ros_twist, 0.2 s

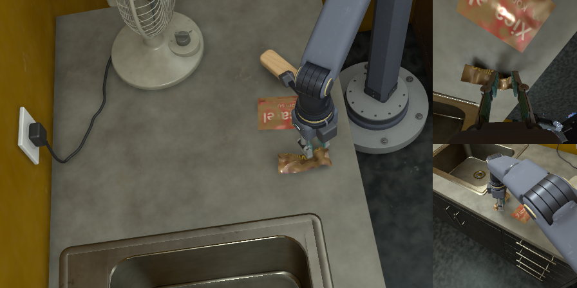R 632 200 30, 0 0 -100, -95 32 0, 26. Camera 1110 552 1171, -28 -39 -88, -63 76 -14

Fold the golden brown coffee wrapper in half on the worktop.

twist: {linear: {x: 0.057, y: -0.028, z: 0.100}, angular: {x: 0.00, y: 0.00, z: -0.12}}
gripper: {position: 0.030}
